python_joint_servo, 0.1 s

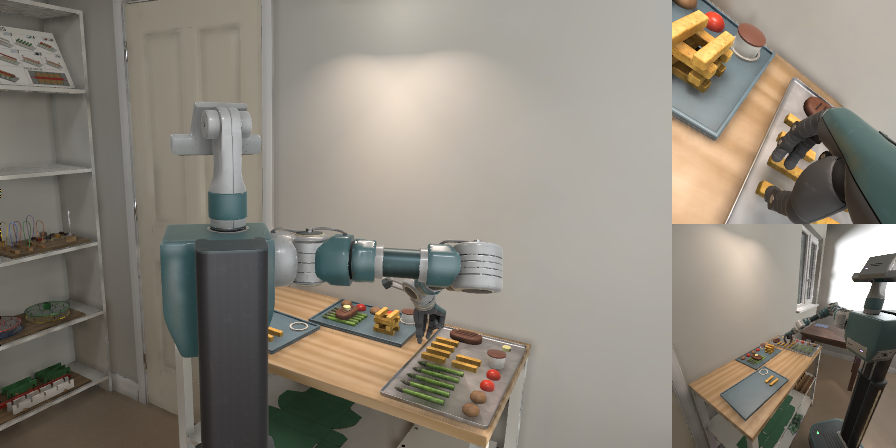R joints 85 116 -111 116 42 -44 70, 306 -556 69, 2 2 -100, 70 -71 0, 24, tips 15 27 124, 24 66 125, 6 67 125, -10 40 66, -21 40 59. Torso joints 744. Base. Camera -922 28 691, 95 -24 -22, -24 -97 3
arm.servo_j([1.481, 2.028, -1.943, 2.021, 0.740, -0.766, 1.219])
arm.gripper.move(0.024)
arm.move_thumb(0.015, 0.027, 0.124)
arm.move_index(0.024, 0.066, 0.125)
arm.move_middle(0.006, 0.067, 0.125)
arm.move_ring(-0.010, 0.040, 0.066)
arm.move_little(-0.021, 0.040, 0.059)
torso.move(0.744)
base.move(0.000, 0.000, 0.000)

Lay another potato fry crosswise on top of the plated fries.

arm.servo_j([1.381, 2.091, -1.872, 1.860, 0.954, -0.578, 0.961])
arm.move_thumb(0.015, 0.028, 0.124)
torso.move(0.737)
